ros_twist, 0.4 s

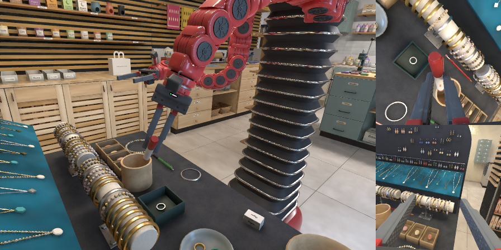R 655 -275 252, 96 29 -7, 29 -96 -1, 80. L 788 124 165, 40 -11 -91, 69 -62 38, 16. Camera 1012 511 385, -61 -71 -36, -77 64 4

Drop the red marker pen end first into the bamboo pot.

right_twist: {linear: {x: 0.000, y: 0.000, z: 0.000}, angular: {x: 0.00, y: 0.00, z: 0.00}}
right_gripper: {position: 0.080}
left_twist: {linear: {x: 0.023, y: -0.091, z: 0.008}, angular: {x: 0.46, y: -0.21, z: -0.47}}
left_gripper: {position: 0.000}
